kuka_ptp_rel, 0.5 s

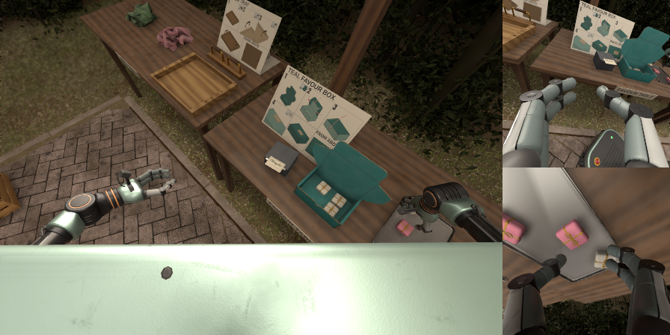R joints -25 56 88 37 -65 -1, 300 -613 83, 0 -31 -95, 99 13 -4, 59, tips 0 -38 145, 12 38 147, -12 37 146. L joints -30 49 100 129 -40 3, 407 286 206, 57 -73 -36, -71 -67 24, 30, tips 0 24 146, 12 -23 147, -12 -23 147. Torso joints 862. Base. Camera 116 -1 825, 47 0 -88, -1 -100 0

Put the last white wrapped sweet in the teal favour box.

R: PTP_REL {A1 17.17, A2 -6.04, A3 -18.90, A4 -1.88, A5 0.10, A6 -9.00}
R: GRIP(59.4)
L: PTP_REL {A1 -0.27, A2 0.20, A3 0.14, A4 0.45, A5 0.16, A6 -0.38}
L: GRIP(30.1)
